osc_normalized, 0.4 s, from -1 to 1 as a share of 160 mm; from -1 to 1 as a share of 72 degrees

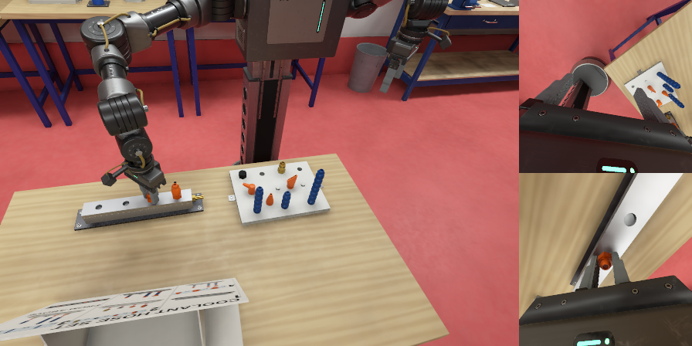R 497 -546 64, 0 0 -100, -76 -65 0, 23. L 430 196 337, 0 0 -100, 60 -80 0, 110. Base. Camera 1070 -437 729, -65 25 -72, 28 96 8

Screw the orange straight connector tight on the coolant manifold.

[0.000, 0.000, 0.000, 0.000, 0.000, 0.010, 0.29, 0.000, 0.000, 0.000, 0.000, 0.000, 0.000, -1.00, 0.000, 0.000, 0.000]
